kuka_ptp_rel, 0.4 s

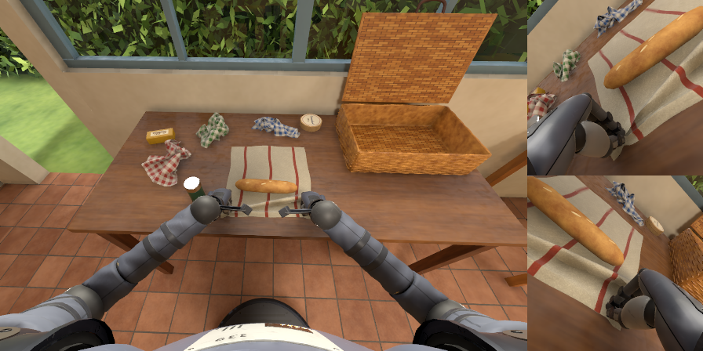R joints 10 28 -40 113 0 -75 49, 463 -145 15, 1 0 -100, 100 -3 1, 0, tips 15 44 125, 21 52 126, 4 47 125, -12 47 122, -28 49 109. L joints 15 29 -45 111 4 -73 49, 474 129 16, 1 0 -100, -100 3 -1, 0, tips 15 -40 124, 21 -48 125, 5 -47 126, -12 -47 122, -27 -49 110. Torso joints 760. Base. Head 0 52. Camera 124 0 664, 62 0 -79, 0 -100 0

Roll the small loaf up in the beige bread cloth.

R: PTP_REL {A1 0.18, A2 -0.02, A3 0.10, A4 0.72, A5 0.16, A6 -0.83, A7 -0.13}
R: SET_thumb({thumb_x 1.1, thumb_y 6.3, thumb_z -4.5})
R: SET_index({index_x -0.2, index_y -4.2, index_z -2.6})
R: SET_middle({middle_x 0.9, middle_y -2.1, middle_z -2.0})
L: PTP_REL {A1 0.24, A2 0.01, A3 0.16, A4 0.67, A5 0.26, A6 -0.80, A7 -0.16}
